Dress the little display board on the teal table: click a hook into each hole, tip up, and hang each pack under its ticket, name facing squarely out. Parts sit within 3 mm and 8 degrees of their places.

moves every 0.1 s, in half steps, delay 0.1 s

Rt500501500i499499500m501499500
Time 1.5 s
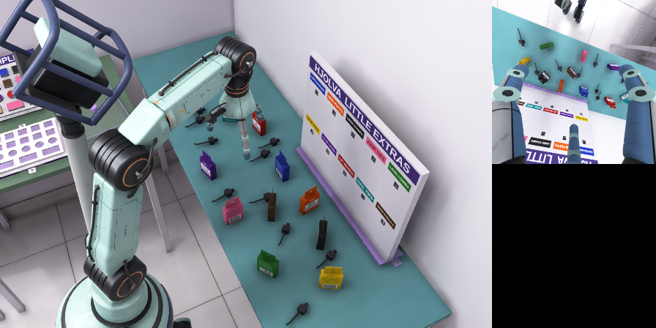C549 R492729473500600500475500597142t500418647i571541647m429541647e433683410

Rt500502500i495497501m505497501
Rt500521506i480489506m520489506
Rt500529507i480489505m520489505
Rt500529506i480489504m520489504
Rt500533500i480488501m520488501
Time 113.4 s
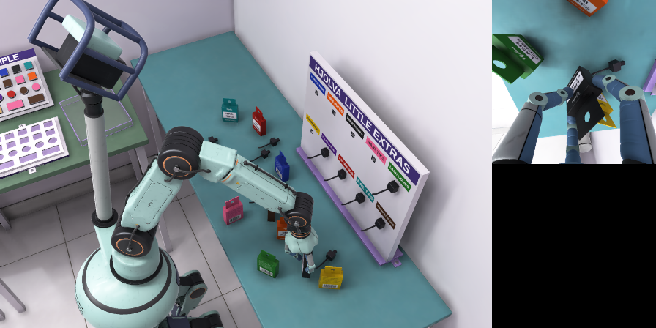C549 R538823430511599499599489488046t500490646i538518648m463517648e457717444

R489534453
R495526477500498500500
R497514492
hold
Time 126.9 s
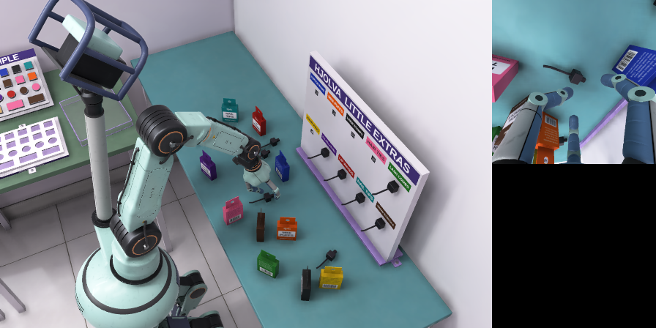C549 R510832503524597508591475533063t500490646i547527647m452527646e443712460

R500526500
hold
hold
hold
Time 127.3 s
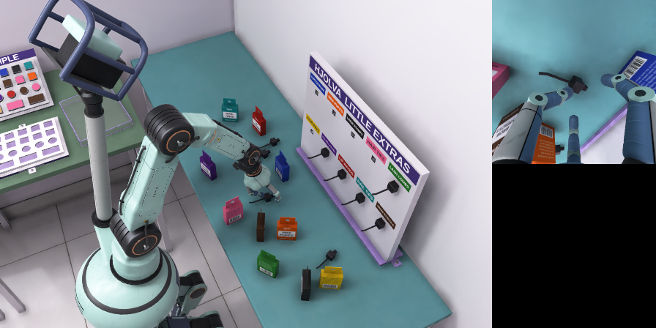C549 R511839504524597509589474537063t500490646i547527647m452527646e448715463

Rt500519488i485491500m515492500
Rt500528478i486492501m515492501
Rt500527476i486492500m514492500
Rt500521474i487493500m513493500
Rt500513481
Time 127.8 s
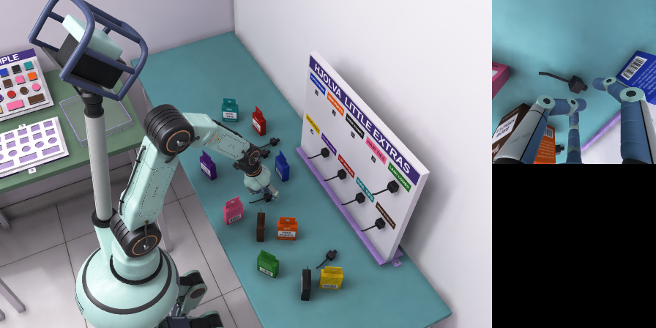C549 R511839504524597509589474536047t500516627i534520647m466520647e447715462

Rt500506484m507496500
Rt500501493
Rt500499497
Rt500499497
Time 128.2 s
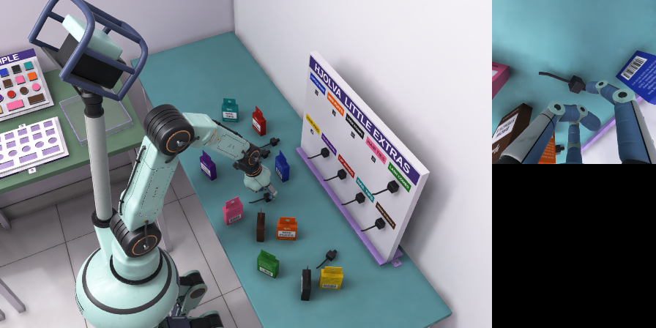C549 R511839504524597509589474536040t500528605i525515647m476514647e447715462

Rt500500496
Rt500500495
hold
R500502500
R498512500
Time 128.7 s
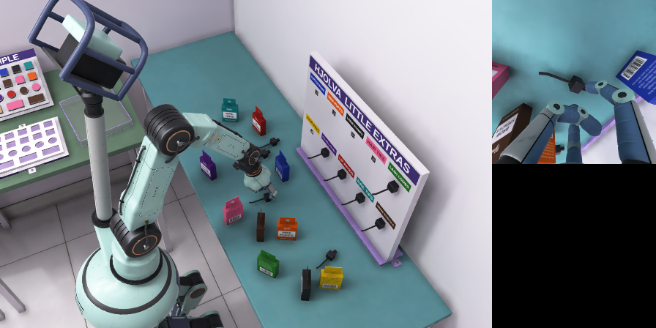C549 R511839504524597509589474536040t500528600i525515647m476514647e447715462

R494522501
R496530503t500500501
R498532500
R498526500t500501502
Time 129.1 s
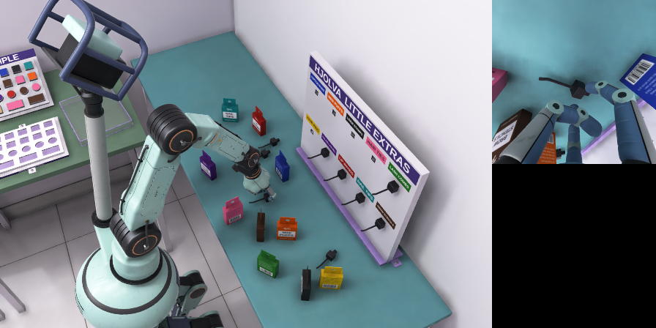C549 R510843504524597509589474537040t500528600i525515647m476514647e450716464

R498518500
R500510500t500500502
Rt500500501
hold
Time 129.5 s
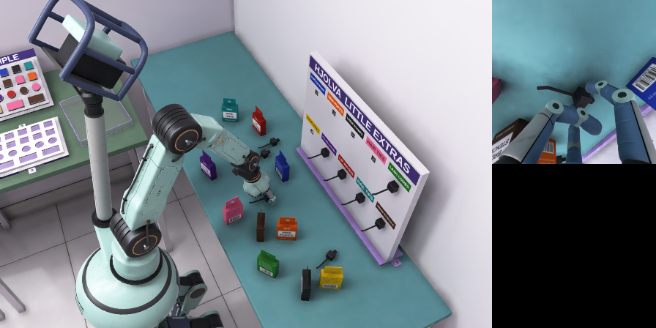C549 R510848504524597509589474536041t500528602i525515647m476514647e452718466

hold
Ri492495500m508495500
hold
hold
hold
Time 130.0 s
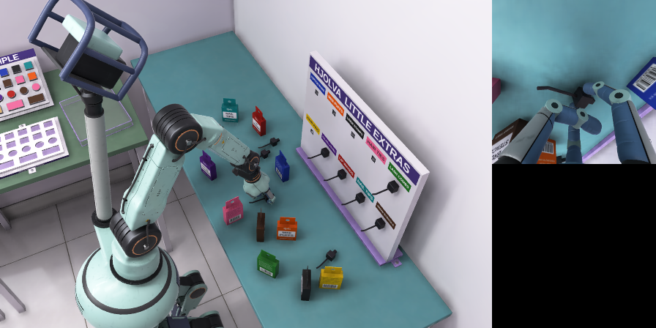C549 R510848504524597509589474536036t500528602i521513647m479512647e452718466

Ri494497498m505498498
Ri492496497m507498497
Ri490496496m509498497
Ri488496495m511498496
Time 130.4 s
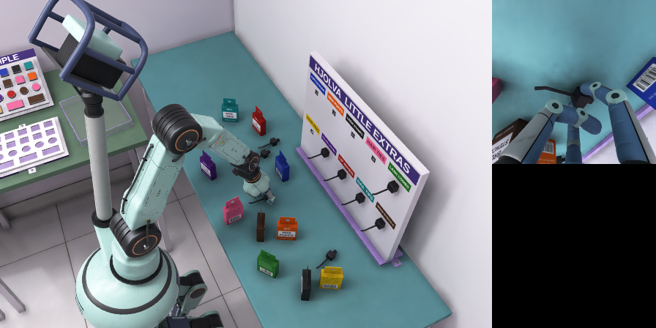C549 R510848504525597509589474536030t500528602i518509647m481509647e452718466

Ri487498494m512499495
Ri486499494m514499495
hold
hold
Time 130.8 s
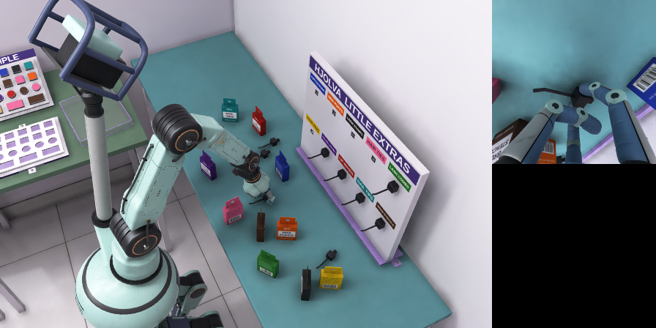C549 R510848504524597509589474536029t500528602i518508646m482509647e452718466

R502488500
R506476499500498500500
R520454497
R536434495502498498500
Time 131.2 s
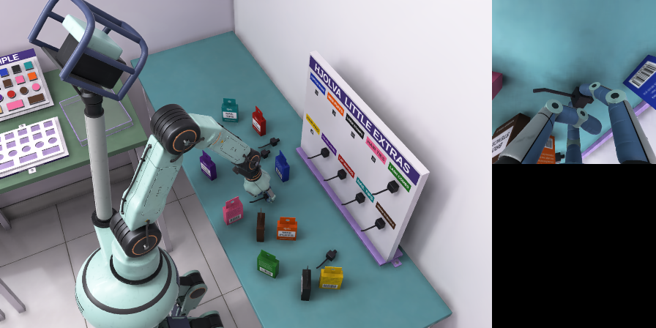C549 R511844504524597509589474537029t500528602i517508646m482509647e451717465

R551414492
R559404489500498498500
R565400490500498498500
R565400490
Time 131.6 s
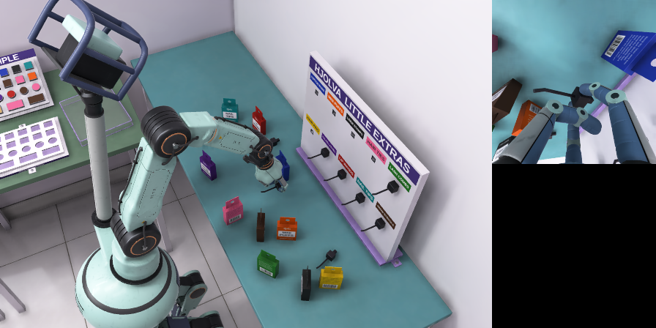C549 R522825502526596510588472538029t500528602i517508646m482509647e446713460

R567398490500498498500
R565400490
R567400490
R567400490500498498500
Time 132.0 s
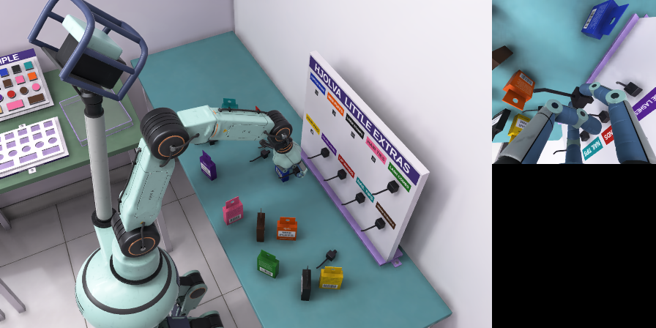C549 R535806500526596511588472539029t500528602i517508646m482509647e446713457

R567402490
R567402490
R563408491500500498500
R562412493502498498500
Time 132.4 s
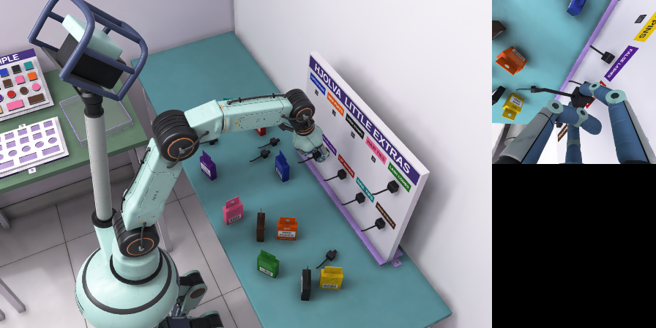C549 R551781498526596511587471540029t500528602i517508646m482509647e452716458

R558422495502498498500
R552436498500498498500
R543458504
R533478507500500498500
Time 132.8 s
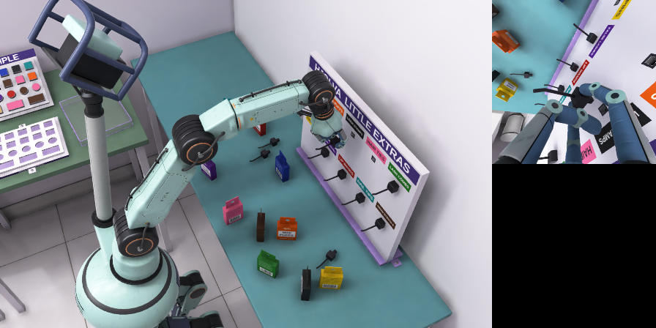C549 R561767497527596512586471541029t500528602i517508646m482509647e463723461

R519494505
hold
hold
hold
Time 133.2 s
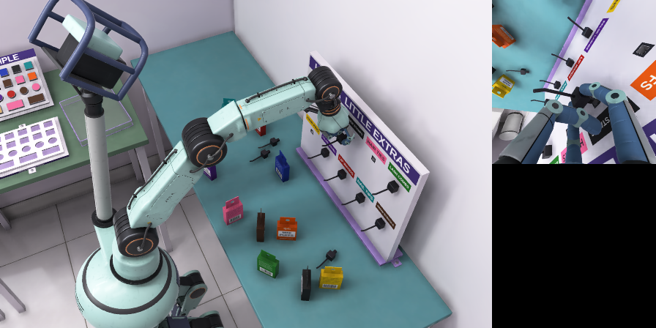C549 R566764497528595511586470541029t500528602i517508646m482509647e469727462

hold
hold
R507500505500506498500
R513502508499512496500
R518504510498512498500
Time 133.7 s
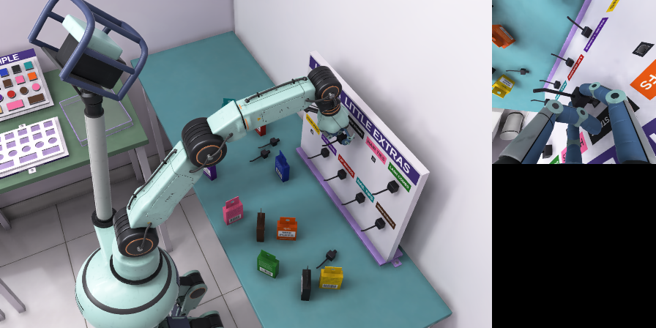C549 R566764497528595511586470541029t500528603i517508646m482509647e469727463

R517502508498508498500
R517502508
R513500506
R509500505
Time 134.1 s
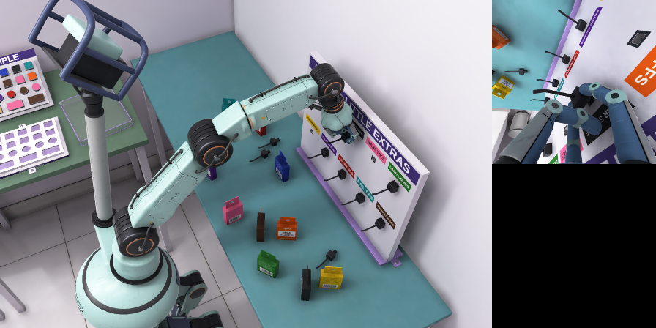C549 R570765499530595508588469535029t500528602i517508646m482509647e473731465

hold
hold
hold
R500500500503500493500
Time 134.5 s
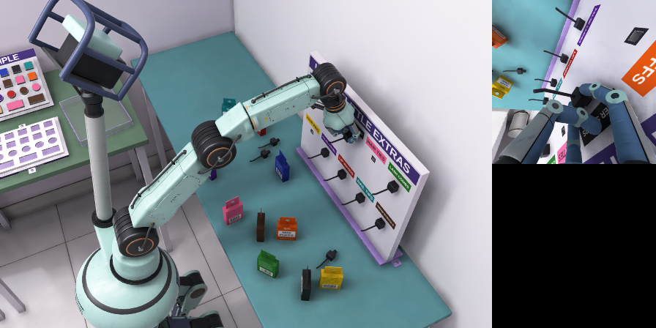C549 R571765500531595508588469535029t500528602i517509646m481509647e474733466

R500502500506500487500
R498502500509500478500
R498502500510500472500
R498502500511498468500
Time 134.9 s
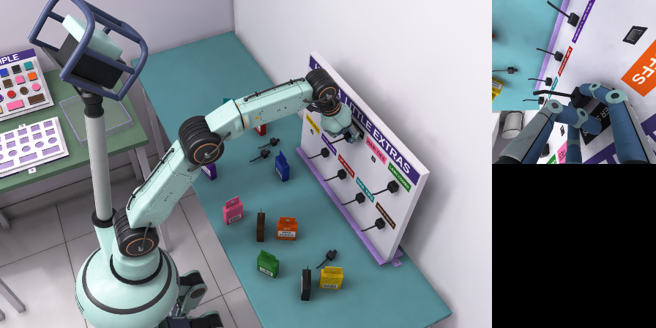C549 R572765500541590513584457533029t500528602i517509646m481509647e467726463

R500502500512498470500
R502500500509500478500
R502498502506500487500
R503500504i499502501m504501499
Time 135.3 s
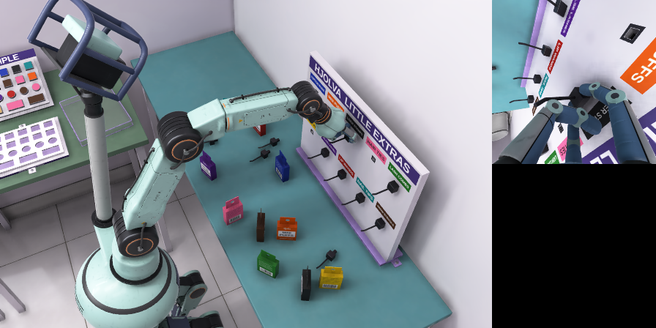C549 R572765500556581519575441530029t500528602i517508646m481509647e455717458

Ri499503501m506502499
R500500502500500498500i498505501m508502498
R502500502i496505500m511503497
Ri495505500m513502496
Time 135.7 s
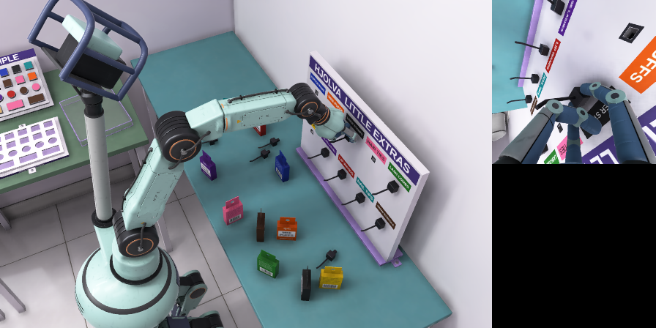C549 R572765501559578520573438530031t500528603i518509647m481510647e453716458

R502500502i505509500m503505498
Ri507510499m498507498
Ri506509498m494508498
Ri510506499m491508500
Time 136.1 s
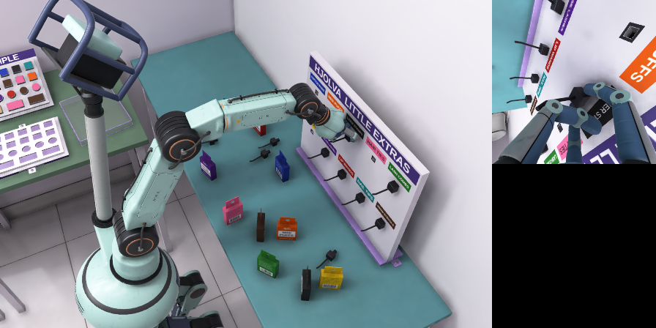C549 R572765500559578520573438530036t500528602i521515646m480513646e453716458

Ri512504501m491503501
Ri513501504m497497502
Ri506497503m502495501
Ri497495503m504495501
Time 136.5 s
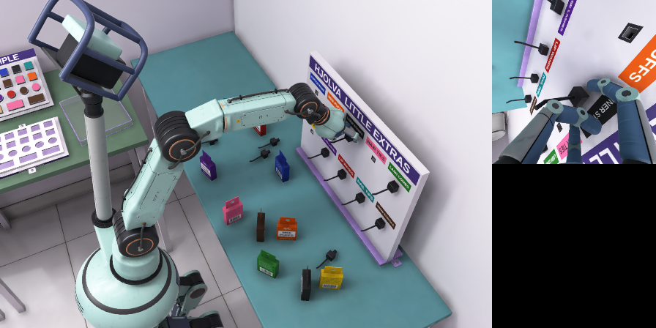C549 R572765501559578520573438530047t500528602i531514647m472516647e453716458

Ri491497502
Ri488500501
Ri492501499
Ri497503498
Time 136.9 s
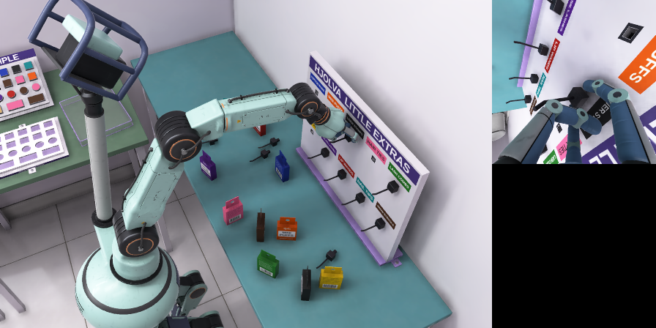C549 R573765501559578520573438530038t500528602i523511649m476513648e453716458

Ri502503497
R498500500i504502499m500501500
R493498497504496497500
R487494492507490493500m500501499
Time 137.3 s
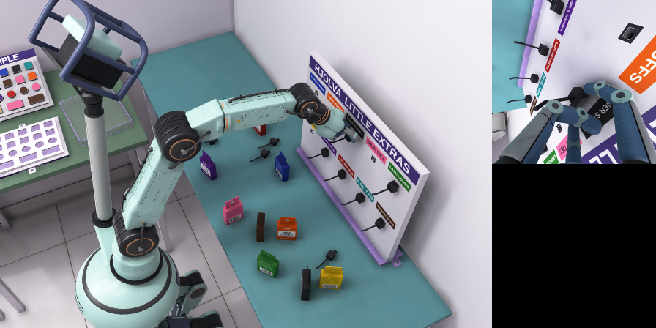C549 R572765501559578520572438530039t500528602i523514647m476513648e453716458

R484492488509490491500
R484492488507492491500
R491496493503494493500
hold
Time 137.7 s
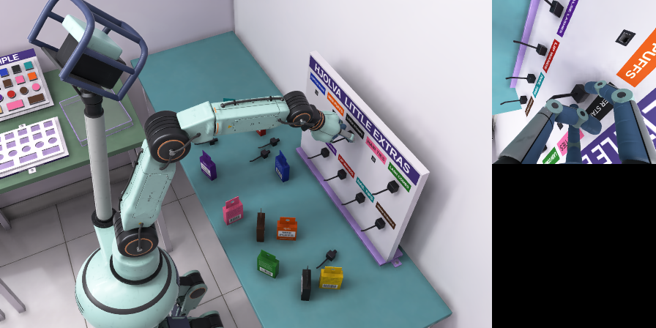C549 R569764499562573528566432531040t500528602i524514647m476513647e448713455

R500500500
hold
Ri491495500m509495500
Ri492495502m508496502
Ri492495501m508496501
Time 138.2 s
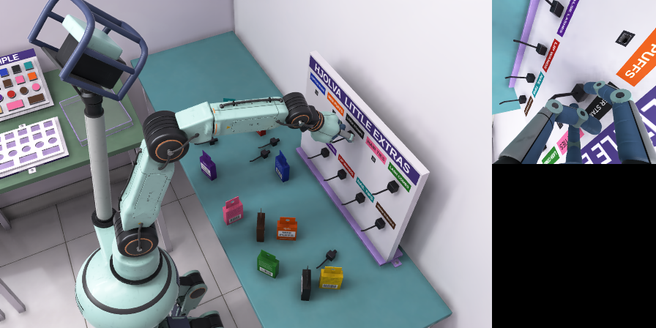C549 R569763499562573528566431532034t500528602i521512647m479512647e447713454

Ri491495500m509495500
Ri490494498m509495500
Ri488494497
Ri487494496m510496499
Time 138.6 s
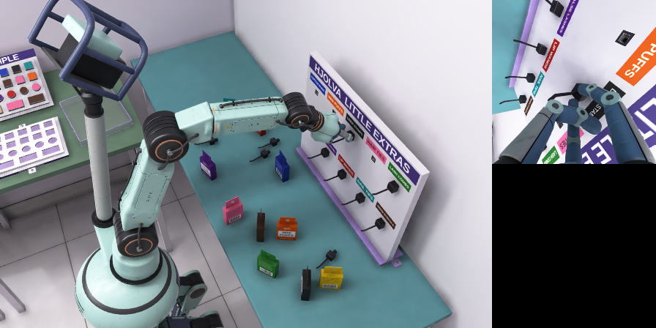C549 R569763499563573528565431531025t500528602i515507649m484507650e446713454

Ri486495495m513497497
hold
R502504502500500502500
hold
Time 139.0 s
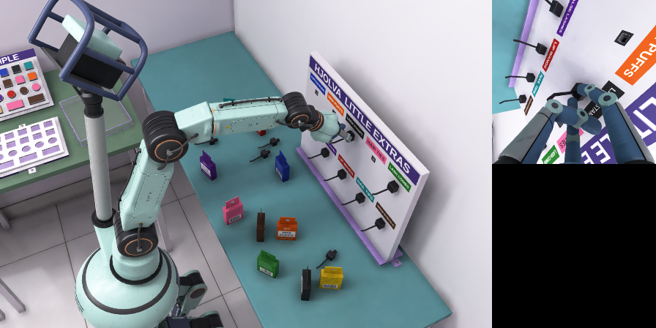C549 R569763499563573528565431531024t500528602i514507650m484506652e446713454

hold
hold
R509504505
R515504508
R520504509
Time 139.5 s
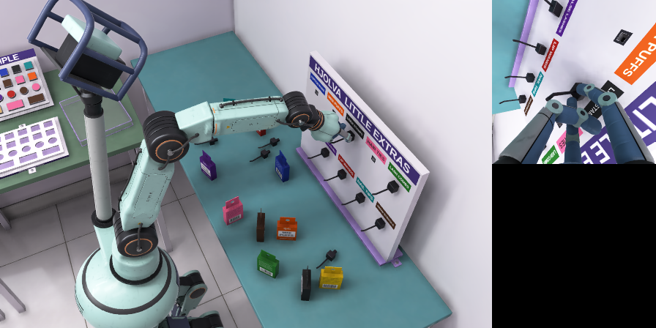C549 R569762499562573528566431531023t500528602i514505650m484504651e447713455

R524506511
R528506514i487501496m512504497
R531510516i486502496m513505497
R533512515
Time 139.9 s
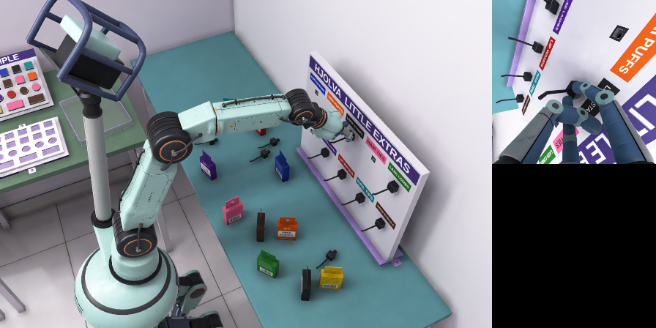C549 R571761500562573528566432531023t500528603i514496648m484495649e450714455

R533514515
hold
hold
R515518508
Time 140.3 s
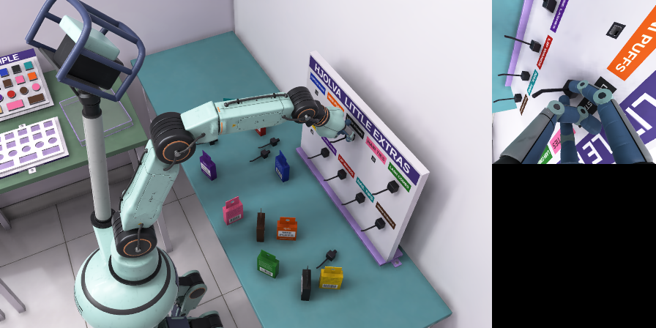C549 R573761500562573528566432531026t500528603i514492647m484490647e452715456

R507520503
R500520500
R496518499
R500514500i486503496
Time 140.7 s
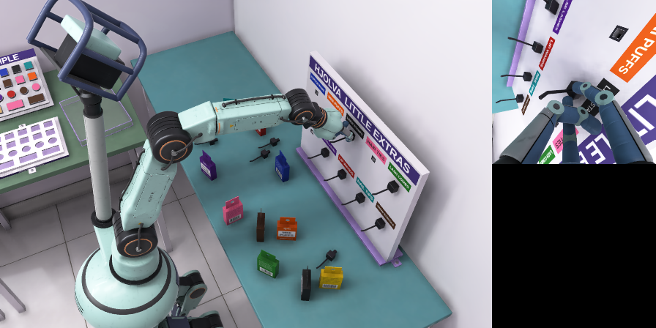C549 R571761500562573528566432531023t500528602i513498649m484496649e449714455

R504512501i486499494m515503496
Ri485497494m515501495
Rm515500495
Ri507504501m492505501
Ri508506500m493506500
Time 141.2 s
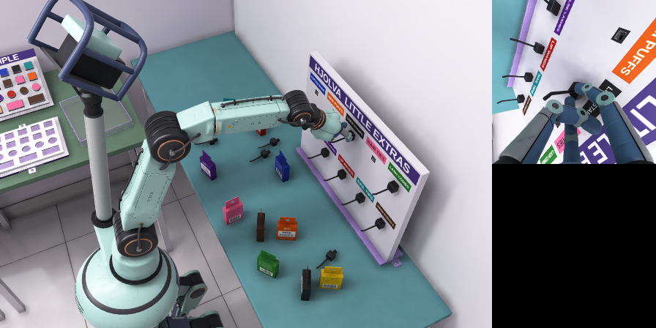C549 R570762499563573529566431531022t500528602i513502650m484501650e448713455

Rm493507500
Ri507507499m493507499
Ri509507500m492509500
Ri505503501m493507501
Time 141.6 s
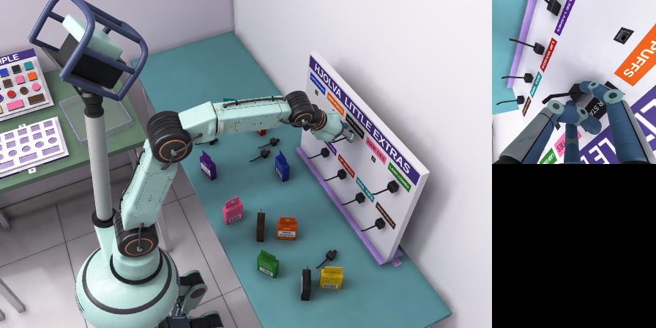C549 R571763500562573528566432531032t500528603i520507649m478506649e449714455

Ri502503500m498504500
Ri500502498m501502498
Ri499502498m502502498
Ri500502498m501502498
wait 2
